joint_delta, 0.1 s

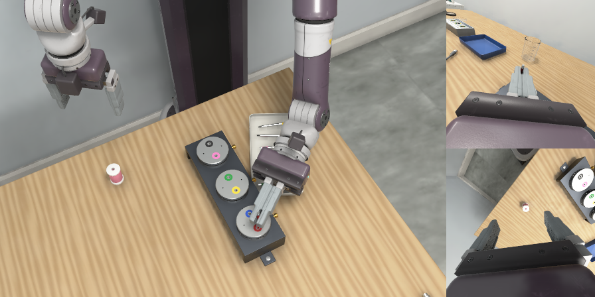R joints 24 8 39 104 1 29 2, 359 -320 213, 0 0 -100, 44 90 0, 94. L joints -17 64 64 22 -34 -52 -163, 613 -83 98, 71 -67 -21, -69 -73 1, 4. Torso joints 796. Camera 1004 -223 983, -53 11 -84, 27 96 -4

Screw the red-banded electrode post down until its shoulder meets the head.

R501500500500500500498500 L532535447500369478562496
